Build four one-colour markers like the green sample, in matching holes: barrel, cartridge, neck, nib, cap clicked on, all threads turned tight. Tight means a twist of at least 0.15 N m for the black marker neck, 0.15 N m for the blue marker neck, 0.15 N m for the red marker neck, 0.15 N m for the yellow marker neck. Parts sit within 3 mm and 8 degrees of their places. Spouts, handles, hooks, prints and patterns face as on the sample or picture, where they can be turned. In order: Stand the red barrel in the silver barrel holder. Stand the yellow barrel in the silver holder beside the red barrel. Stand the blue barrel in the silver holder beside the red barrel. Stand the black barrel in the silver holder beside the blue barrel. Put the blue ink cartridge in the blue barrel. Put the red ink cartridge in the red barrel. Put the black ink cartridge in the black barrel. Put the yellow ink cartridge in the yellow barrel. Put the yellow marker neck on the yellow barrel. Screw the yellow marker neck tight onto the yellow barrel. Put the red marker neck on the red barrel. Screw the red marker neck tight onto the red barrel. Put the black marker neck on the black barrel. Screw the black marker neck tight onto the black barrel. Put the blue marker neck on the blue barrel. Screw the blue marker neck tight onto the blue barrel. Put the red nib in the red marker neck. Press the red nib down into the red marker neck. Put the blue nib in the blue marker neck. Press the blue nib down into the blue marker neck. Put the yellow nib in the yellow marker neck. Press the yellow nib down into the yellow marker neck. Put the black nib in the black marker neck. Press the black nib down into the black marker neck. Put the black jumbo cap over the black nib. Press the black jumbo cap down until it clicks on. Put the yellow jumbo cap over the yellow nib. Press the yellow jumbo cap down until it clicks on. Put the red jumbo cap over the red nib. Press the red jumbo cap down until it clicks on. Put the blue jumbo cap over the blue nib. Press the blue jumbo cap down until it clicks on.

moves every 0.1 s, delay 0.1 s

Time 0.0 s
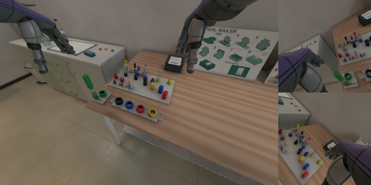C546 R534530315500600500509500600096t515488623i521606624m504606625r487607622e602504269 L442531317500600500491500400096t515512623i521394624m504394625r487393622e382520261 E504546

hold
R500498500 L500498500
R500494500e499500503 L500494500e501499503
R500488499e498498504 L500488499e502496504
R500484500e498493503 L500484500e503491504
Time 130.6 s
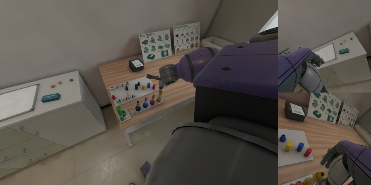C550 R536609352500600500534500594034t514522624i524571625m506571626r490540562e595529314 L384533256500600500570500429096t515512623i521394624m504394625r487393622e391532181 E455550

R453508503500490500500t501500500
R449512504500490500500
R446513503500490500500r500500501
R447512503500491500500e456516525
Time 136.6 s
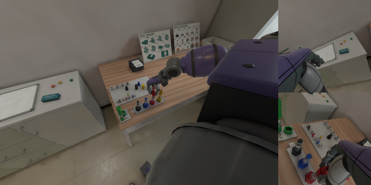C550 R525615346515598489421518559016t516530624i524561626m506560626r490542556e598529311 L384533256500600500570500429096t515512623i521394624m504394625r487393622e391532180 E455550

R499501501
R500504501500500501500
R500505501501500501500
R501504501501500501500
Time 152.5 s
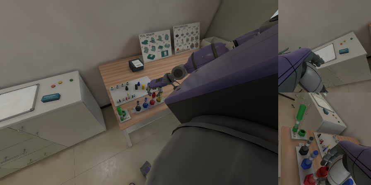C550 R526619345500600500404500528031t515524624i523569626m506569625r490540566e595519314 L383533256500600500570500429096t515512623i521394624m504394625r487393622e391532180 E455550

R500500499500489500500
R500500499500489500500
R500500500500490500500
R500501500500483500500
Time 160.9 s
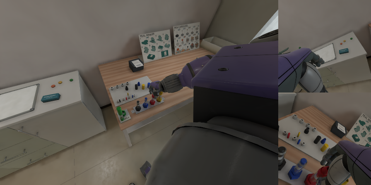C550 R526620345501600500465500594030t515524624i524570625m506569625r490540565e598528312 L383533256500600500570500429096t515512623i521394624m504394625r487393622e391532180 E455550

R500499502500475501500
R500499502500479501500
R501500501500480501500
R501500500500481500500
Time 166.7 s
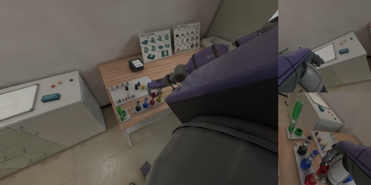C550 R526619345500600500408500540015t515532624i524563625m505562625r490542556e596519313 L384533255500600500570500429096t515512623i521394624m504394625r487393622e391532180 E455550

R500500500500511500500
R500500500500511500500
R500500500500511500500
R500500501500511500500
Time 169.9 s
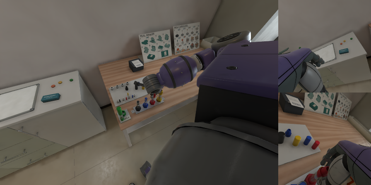C550 R526620345501600499543500590030t515524625i524570625m505569626r489542560e579538328 L384533256500600500570500429096t515512623i521394624m504394625r487393622e391532180 E455550

R500499500500447501500r500499505
R501500499500447501500r500499504e536483466
R501500499500447501500
R501500500500450501500
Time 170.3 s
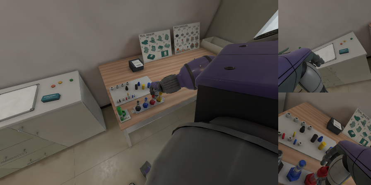C550 R526620345501600499464501593031t515524625i524569625m506570626r490541565e595531314 L384533256500600500570500429096t515512623i521394624m504394625r487393622e391532180 E455550

R501500501500463501500
R500499502500475501500
R500499501499481501500
R501500501499482500500
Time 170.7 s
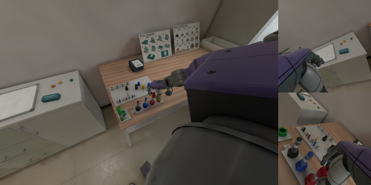C550 R526620345501600500422500563031t515524625i524569625m506570626r490540566e599525309 L383533256500600500570500429096t515512623i521394624m504394625r487393622e391532180 E455550

R501500501500482500500
R500500500500483500500
R499500500500487500500
R500501500500491500500e492493507
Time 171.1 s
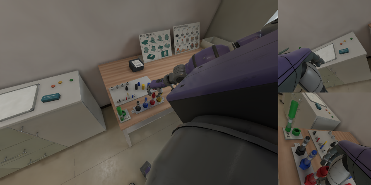C550 R526620345500600499409501541031t515524625i524569625m506570626r490540566e596520313 L384533256500600500570500429096t515512623i521394624m504394625r487393622e391532180 E455550

R501501500500492500500
R500500500500491500500e498500502
R500499500500491500500
R500500500500491500500
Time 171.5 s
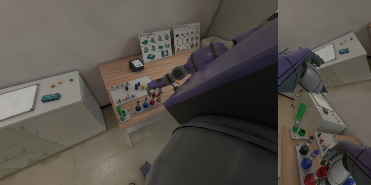C550 R526620345500600500405501530031t515524625i524569625m506570626r490540566e594518315 L384533255500600500570500429096t515512623i521394624m504394625r487393622e391532180 E455550

R499500500500491501500
R500500499500491500500
R500500499500491500500
R500500500500491500500
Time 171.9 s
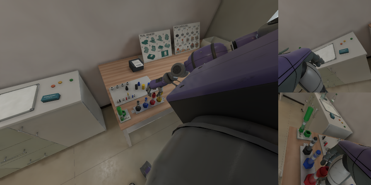C550 R526619345500600500401500517031t515524625i524569625m506570626r490540566e595521314 L384533255500600500570500429096t515512623i521394624m504394625r487393622e391532180 E455550

R500500500500491500500
R500501500500485500500
R500501500500468500500
R499500500500454500500
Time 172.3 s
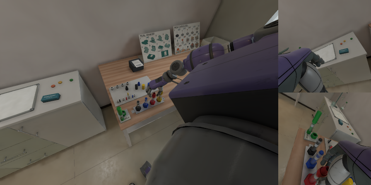C550 R526620345500600500400500493031t515524625i524569625m506570626r490540566e595524315 L384533255500600500570500429096t515512623i521394624m504394625r487393622e391532180 E455550

R499500500500449500500
R500500500500447499500
R501500501500447499500
R501500501500447499500
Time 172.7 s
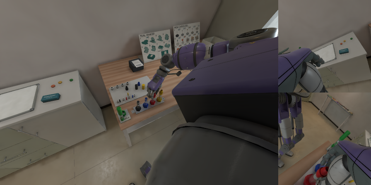C550 R526619345500600500434500425031t515524625i524569625m506570626r490540566e587534322 L384533255500600500570500429096t515512623i521394624m504394625r487393622e391532180 E455550

R500501500500447499500
R500501500500448499500e470516515
R500500501501448499500
R500500501501453499500
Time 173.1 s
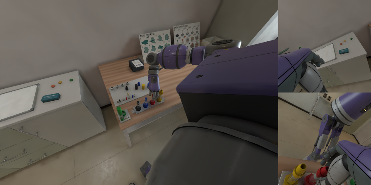C550 R526619345499600499508499400031t515524625i524569625m506570626r490540566e575543329 L384533255500600500570500429096t515512623i521394624m504394625r487393622e391532180 E455550

R500501500501463499500
R500500500501477499500
R500501500500490499500
hold
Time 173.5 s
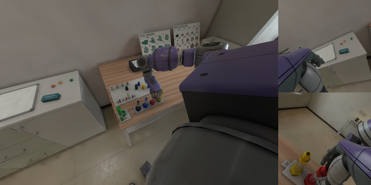C550 R526619345500600500553500415031t515524625i524569625m506570626r490540566e569546332 L384533256500600500570500429096t515512623i521394624m504394625r487393622e391532180 E455550

R500500500500500500500
R500500500
Rt500505500i500496500m500495500
R500500500500501500500t500506500i500495500m500494500
R500500500500503500500i500495500m500494500
R500500500501507500500t500505500i500495500m500494500
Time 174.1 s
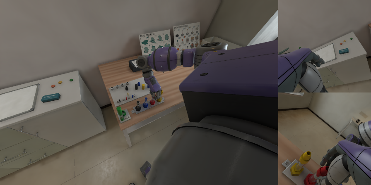C550 R526620345500600500554500416026t515526625i524567625m506567626r490540566e568546332 L384533256500600500570500429096t515512623i521394624m504394625r487393622e391532180 E455550

R500500500500516500500t499500500i500495500m500494500
R500500500500534501500t500503499i500498500m500497499
R500501500500548501500t501516495i499494498m500493496r500500499
R500501500500553500500t504529489i498490496m500489494r500500497
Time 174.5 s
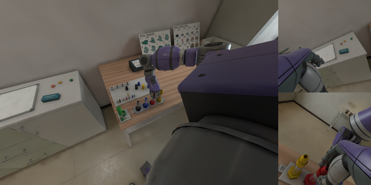C550 R526620345500600500527500404019t514528625i524562626m506561626r490540566e571545331 L384533256500600500570500429096t515512623i521394624m504394625r487393622e391532180 E455550

R501500500500555500500t505533486i497486494m499485492
R500500500500554501500r500500497
R500499500500555501500i497485494r500500497
R500499500500554501500m500485493
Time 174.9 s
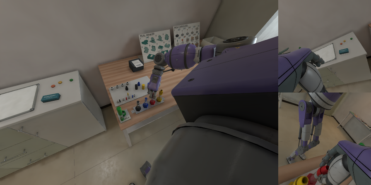C550 R526620345500600500448500415015t515532624i523562625m505561625r490540563e583539325 L384533256500600500570500429096t515512623i521394624m504394625r487393622e391532180 E455550

R500500500500555501500t504530487i498484494r500500497
R500500500500555500500e521473480
R501500500500550500500r500501497
R500500500501539501500
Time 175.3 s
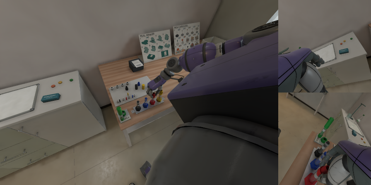C550 R526620345501600500404501471015t515532624i524562625m505561625r490541560e593526317 L384533256500600500570500429096t515512623i521394624m504394625r487393622e391532180 E455550

R501500499501529500500
R500499500500520500500r500501498
R499499500500513501500t504526490i497487495m500487494
R499499498500509501500t504521493i498489497m501489496r500501499e498495501
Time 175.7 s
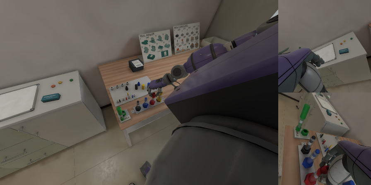C550 R526620345501600500404501527015t514532624i524562625m505561625r490542557e594519315 L383533256500600500570500429096t515512623i521394624m504394625r487393622e391532180 E455550

R499499499499508501500
R500500500500509500500t505523492i498489496m500488495r500501500
R500500500500509499500t505524491i498489496
R500500501500509500500t506527490i498488496m499486494
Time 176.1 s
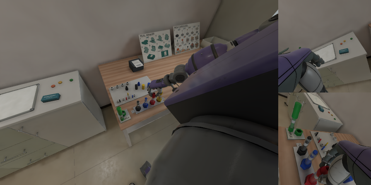C550 R526620345500600500408500539016t513531624i524561625m507562626r490543556e595519313 L384533256500600500570500429096t515512623i521394624m504394625r487393622e391532180 E455550

R500500500500509500500t507530488i498486495m499485493
R500500500500514500500t507531487i497485494m499484492
R500500500500522500500
R500500500500526500500t508531487
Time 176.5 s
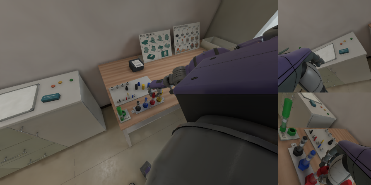C550 R526620345500600500416500554015t513532624i524561625m505562625r490543556e598523310 L384533256500600500570500429096t515512623i521394624m504394625r487393622e391532180 E455550

R500500501500530500500
R500500501500532500500
R500500501500533500500
R500500501500533500500
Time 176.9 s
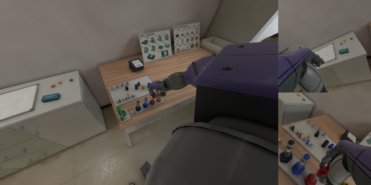C550 R526620345500600500441500581015t511532624i524560625m504562625r490543556e599528310 L384533256500600500570500429096t515512623i521394624m504394625r487393622e391532180 E455550

R500500501500533500500t513531487
R501500501500530499500
R501499501500521499500t515531486
R500499500500514500500
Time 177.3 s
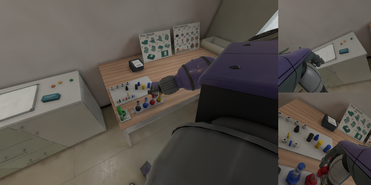C550 R526620345500600500491500600014t509532623i524560624m504561625r490543556e593532317 L384533256500600500570500429096t515512623i521394624m504394625r487393622e391532180 E455550

R500500500500512500500
R501500501500511499500t516531486m501484492
R501500501500511499500
R500500500500511500500
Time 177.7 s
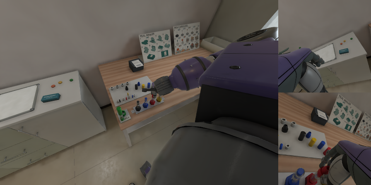C550 R526620345500600500508500600013t509532623i524560625m504562625r490543556e589534321 L384533256500600500570500429096t515512623i521394624m504394625r487393622e391532180 E455550

R500500500500511500500
R500500501500512500500t517531486i496485494
R500500501500512500500
R500500500500499500500
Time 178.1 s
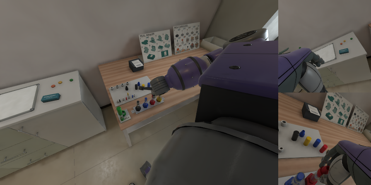C550 R526620345500600500526500597014t510532624i525560625m505562625r490543556e585535324 L384533256500600500570500429096t515512623i521394624m504394625r487393622e391532180 E455550

hold
hold
R500500500500501500500
hold
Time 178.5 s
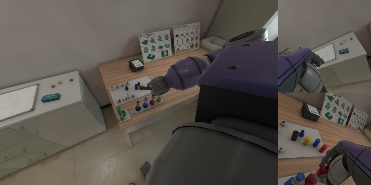C550 R526620345500600500525500597014t512532624i524561625m505561625r490543556e586535323 L384533256500600500570500429096t515512623i521394624m504394625r487393622e391532180 E455550

Rt514529488i497485494m500486493
Rt507513496i498493498m500493497
R500500500500500500500t500499500i500501500m501500500
Rm500501500
R500500500500500500500t501499500i500502500m500502500
R500499500500499500500t501499500i500502500m500502500
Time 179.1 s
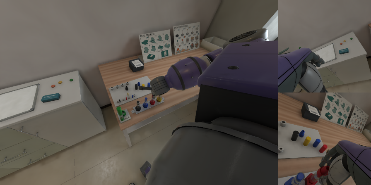C550 R526620345500600500524500597018t511530624i524563625m505563626r490543556e586535323 L384533256500600500570500429096t515512623i521394624m504394625r487393622e391532180 E455550

Rt501497500i500504500m500503500
R500493500500499500500t503492500i499509500m501507500r500498504
R499485500t503493500i499507500r500499505
R495480503500499500500t503496500i499504500m501504500r500499505
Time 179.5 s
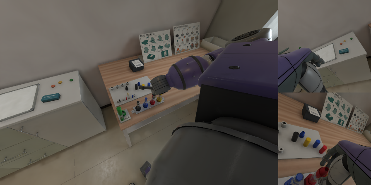C550 R526618345500600500523500597029t513525624i524569625m505569626r490542558e587535322 L384533256500600500570500429096t515512623i521394624m504394625r487393622e391532180 E455550

R490477507r500499506
R481487513499498500500
R470501520r500499504
R463510526500498500500
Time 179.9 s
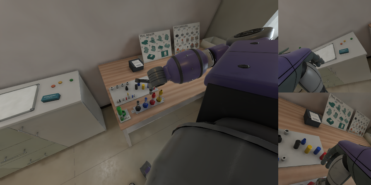C550 R519611350499600500521500598034t515522624i523571625m506571626r490541564e586534323 L384533256500600500570500429096t515512623i521394624m504394625r487393622e391532180 E455550

R460513528
R459514528500498500500e457508521
R459515528
R458514529501498500500
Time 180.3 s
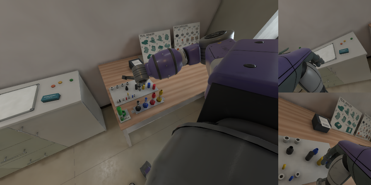C550 R502617362500600499518501598034t515522624i523571625m506571626r490540566e569538333 L384533256500600500570500429096t515512623i521394624m504394625r487393622e391532180 E455550

R458515529
R461514528501499500500
R462514526501498500500e459509505
R471513520
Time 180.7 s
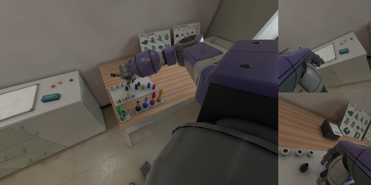C550 R486623373500600500516500599034t515522624i523571625m506571626r490540566e550543338 L384533256500600500570500429096t515512623i521394624m504394625r487393622e391532180 E455550

R481512513500499501500
R491509506500499501500
R498504502
hold
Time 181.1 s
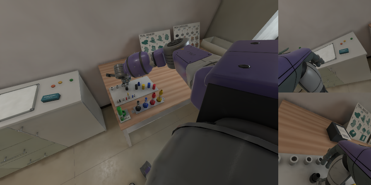C550 R477628380500600499514501599034t515522624i523571625m506571626r490540566e539546339 L384533255500600500570500429096t515512623i521394624m504394625r487393622e391532180 E455550

hold
R501509500
R500519499
R500522498500499500500
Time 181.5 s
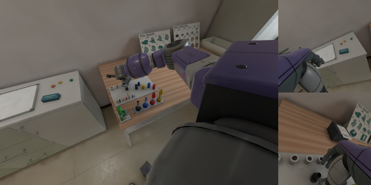C550 R477631380500600500514500599034t515522624i523571625m506571626r490540566e539547339 L384533256500600500570500429096t515512623i521394624m504394625r487393622e391532180 E455550

R500520500
R500518500
R500512500
R500505500
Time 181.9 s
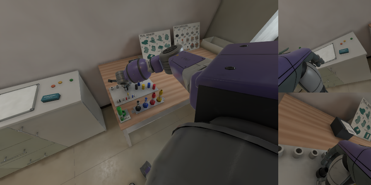C550 R477639379500600500513500599034t515522624i523571625m506571626r490540566e537552337 L384533255500600500570500429096t515512623i521394624m504394625r487393622e391532180 E455550

R500502500
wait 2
Rt500502500i500498500m501497499
Rt500504500i500496500m501495499
Rm500495500
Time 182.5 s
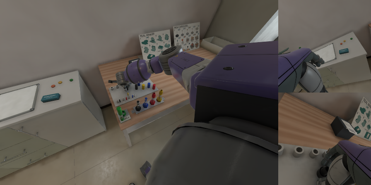C550 R477640380500600500514500599033t515523624i523571625m506570625r490540566e536553337 L384533255500600500570500429096t515512623i521394624m504394625r487393622e391532180 E455550

Rt500503500i500496500m500496500
Rt500503500i500496500m500496500
Rt500503500i500496500m500495500
Rt500503500i500496500
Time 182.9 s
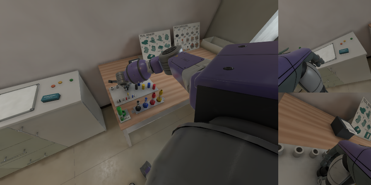C550 R477640380500600500514500599023t515527624i523566625m506564625r490540566e536553337 L384533255500600500570500429096t515512623i521394624m504394625r487393622e391532180 E455550

Rt500501500i500496500m500495500
Rt500499500i500496500m500501500
Rt500499500
Rt501509498i500498499m500497498r500500499
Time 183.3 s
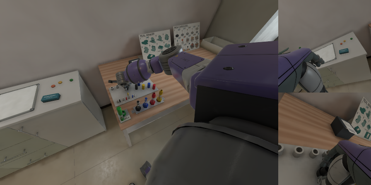C550 R477640380500600500514500599020t515527624i523562625m506561626r490540566e536553337 L384533256500600500570500429096t515512623i521394624m504394625r487393622e391532180 E455550

Rt502517496i499496498m499492497r500500497
R500499499t501513497i499497499m500494498
R501494498500496500500t501512497i499494498m500494498r500500497
R502488495499492500500t501512497i499493498m500493498r500500497e512488503
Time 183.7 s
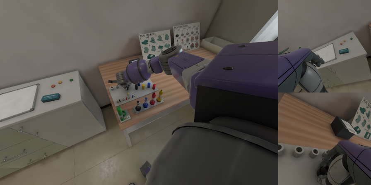C550 R477640379500600500514500599017t515530624i523562625m506561625r490541563e536553337 L384533255500600500570500429096t515512623i521394624m504394625r487393622e391532180 E455550

R507482488497487500500
R510478480496484500500r500500497
R514478474496483500500t501514496m499493497r500501497
R516477468496482499500t501516495i499493497m499492496
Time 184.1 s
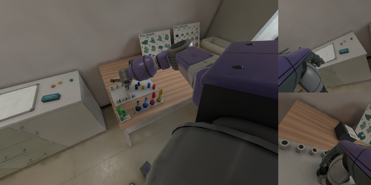C550 R479633374500600496496504600017t515529624i524561625m506561625r490541560e546547338 L384533256500600500570500429096t515512623i521394624m504394625r487393622e391532180 E455550

R517479466497482499500t501518494i499492497m500491496r500501498
R518480465496481499500t501519494i499491497m500491496r500501498
R517481465496482499500e532485492
R517481465496482498500r500501499e530487490
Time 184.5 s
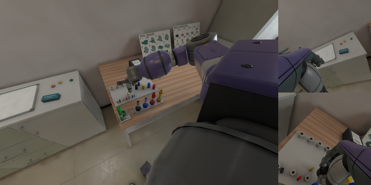C550 R487623359503600492468509594016t515530624i524561625m506560625r490542557e562540336 L384533256500600500570500429096t515512623i521394624m504394625r487393622e391532180 E455550

R518482464496482498500e530489488
R517483464496482498500
R516488467497482498500
R513492473497483498500
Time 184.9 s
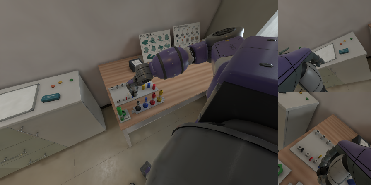C550 R494615343508599488444514582016t515530624i524561625m506560625r490543556e575535331 L384533256500600500570500429096t515512623i521394624m504394625r487393622e391532180 E455550

R509500481497486498500
R505506489498490498500
R502506495499495499500
R501502499499498500500
